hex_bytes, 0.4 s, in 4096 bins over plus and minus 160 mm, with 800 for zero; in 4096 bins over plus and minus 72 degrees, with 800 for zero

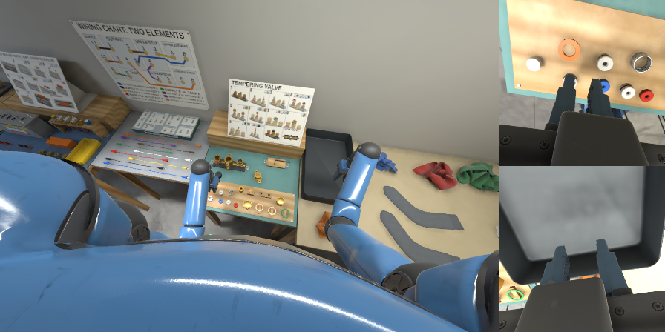R 448 740 357, 0 100 0, 98 0 -19, 36. L -192 803 322, 0 100 0, 98 0 -19, 19. Base. Head 11 60. Camera 882, 0 87 50, 100 0 0

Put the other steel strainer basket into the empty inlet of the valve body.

8008008008008008009F16AD75C826800800800CD7800800800800800
